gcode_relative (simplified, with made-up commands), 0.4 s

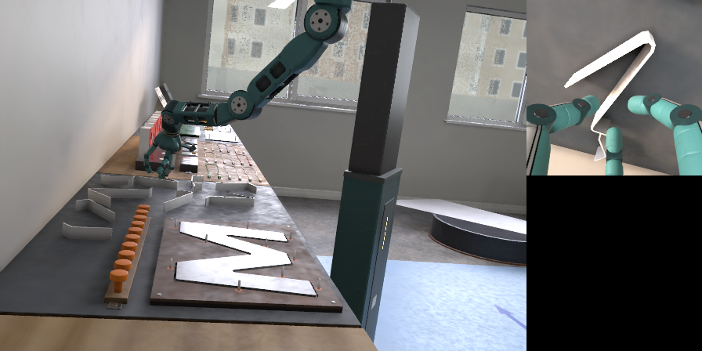R 650 -23 58, 28 8 -96, -29 96 0, 36, tips 0 -26 153, 22 13 152, -22 13 152. Base. Camera -447 1416 422, 42 -89 -19, -89 -44 11

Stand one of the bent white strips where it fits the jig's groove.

G91 G1 X-0.7 Y0.2 Z-21.4 A0.5 B0.2 C0.0 S22.5
M100 (thumb) 0.0 6.2 -0.3
M100 (index) -5.9 -3.2 -0.8
M100 (middle) 5.9 -3.2 -0.8
